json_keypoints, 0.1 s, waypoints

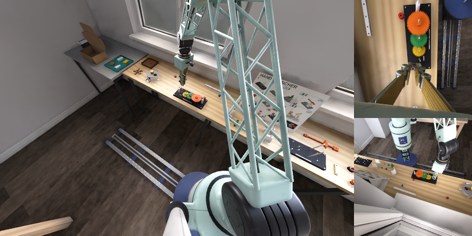R 857 204 115, 3 0 -100, -74 68 -2, 13. Base. Camera 49 214 804, 54 3 -84, 5 -100 0
{"arm": {"points": [853.9, 203.9, 234.8, 869.1, 192.7, 115.1, 844.8, 215.1, 114.5]}, "base": [0.0, 0.0, 0.000]}

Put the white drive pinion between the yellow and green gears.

{"arm": {"points": [830.3, 206.2, 238.4, 837.5, 199.0, 118.4, 823.0, 213.2, 118.4]}, "base": [0.0, 0.2, 0.000]}
